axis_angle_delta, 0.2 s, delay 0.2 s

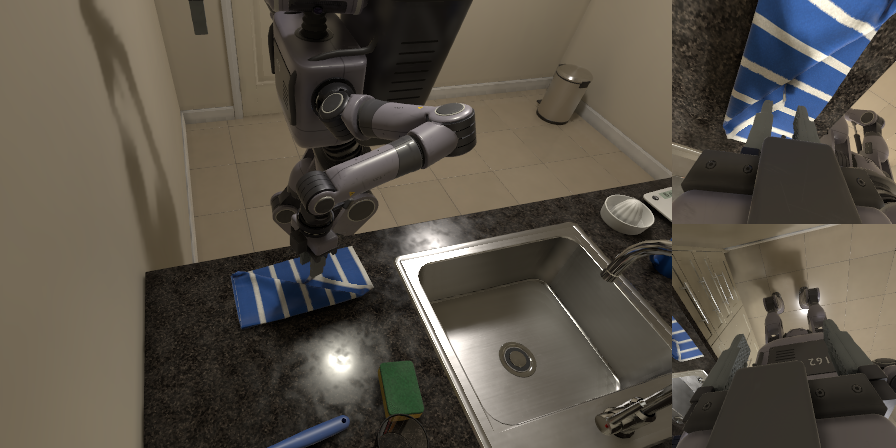R 341 23 1274, 0 0 -100, 0 -100 0, 94. L 198 551 977, 2 -1 -100, 32 -95 1, 28. Camera 346 1049 1677, -24 -63 -74, -96 28 7

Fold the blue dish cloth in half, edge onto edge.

right position: 0.0 0.0 0.0
left position: -0.1 -0.1 -0.7; rotation: 0.05 0.01 1.00 2.5; gripper: 2.4
